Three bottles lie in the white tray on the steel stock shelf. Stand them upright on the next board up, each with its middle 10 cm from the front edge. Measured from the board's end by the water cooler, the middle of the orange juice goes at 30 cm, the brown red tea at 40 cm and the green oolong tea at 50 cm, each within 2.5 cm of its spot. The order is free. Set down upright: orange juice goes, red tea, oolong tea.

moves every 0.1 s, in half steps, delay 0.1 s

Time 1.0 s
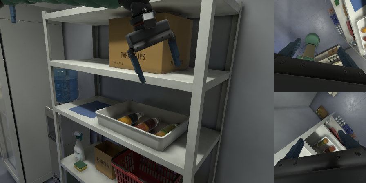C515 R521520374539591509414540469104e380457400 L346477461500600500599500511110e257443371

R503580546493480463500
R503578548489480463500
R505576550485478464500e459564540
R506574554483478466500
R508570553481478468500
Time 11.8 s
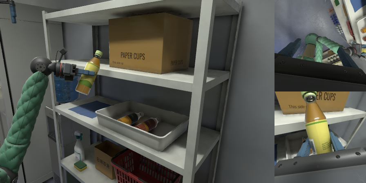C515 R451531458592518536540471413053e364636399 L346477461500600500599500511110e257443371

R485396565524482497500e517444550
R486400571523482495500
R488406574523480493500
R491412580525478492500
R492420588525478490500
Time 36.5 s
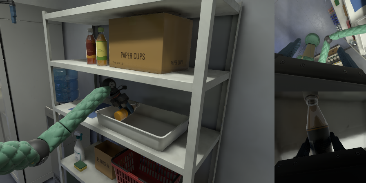C515 R492603509556583507572456446054e390616417 L346477461500600500599500511110e256443371

hold
R492480499497500492500
R488466504494500483500
R481454507492500473500
R478450505492500469500
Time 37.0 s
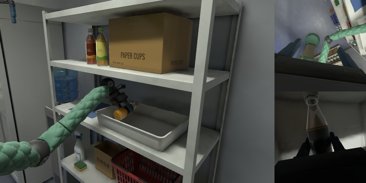C515 R491601510560580506569452447054e391616417 L346477461500600500599500511110e256443371

R470444502491500465500
R465438499491500463500
R451436493493502463500e502520488
R437436483495502462500
R421444471499502466500
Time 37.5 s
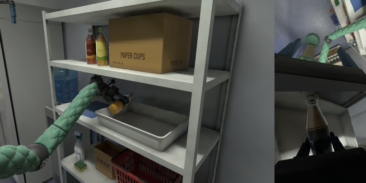C515 R483587511581558499550429451054e390621414 L346477461500600500599500511110e256443371

R410448462504502469500
R402460453507502475500e467542464
R402468451509500480500e466540462
R404476449514500486500e458538463
R402480447517500490500e450534463
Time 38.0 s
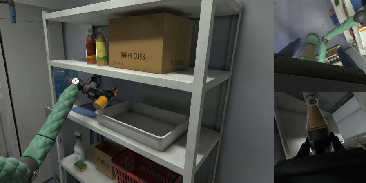C515 R460577503593536500531420449054e382633405 L345477461500600500599500511110e256443371

R399482446521498493500e448532461
R400480450523498495500e448526463
R400480452526496498500e448522463
R399476456528494500500e449518467
R402464461533492501500
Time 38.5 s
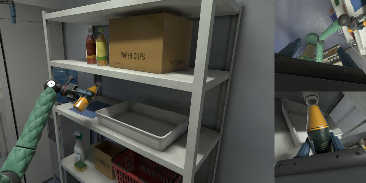C515 R435573491595529509527429435054e367642394 L346477461500600500599500511110e257443371

R403452469535490501500
R413434486535490501500e467488499
R421418501535488501500e511482523
R442404516533486501500e526468543
R457396526531486502500e511454549
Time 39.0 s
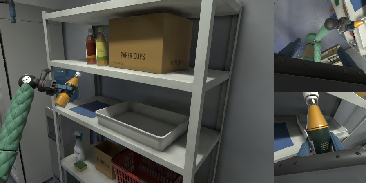C515 R411560486594524525534451420054e358642390 L345477461500600500599500511110e257443371

R469392535529486502500e495444553
R473390540526486500500e497440553
R478386547526486498500e502434556
R483386551524486499500e506432554
R487394552522486497500e509436551
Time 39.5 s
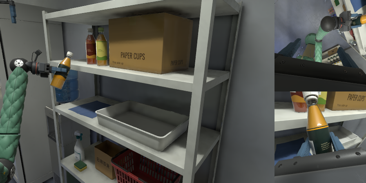C515 R402534496590516541544472415054e359629403 L346477461500600500599500511110e257443371

R490392556522484497500e513434551
R493394564523482495500e519434548
R498396569523482495500e525434545
R502408574523480493500e532442542
R508416584525478492500e542448539
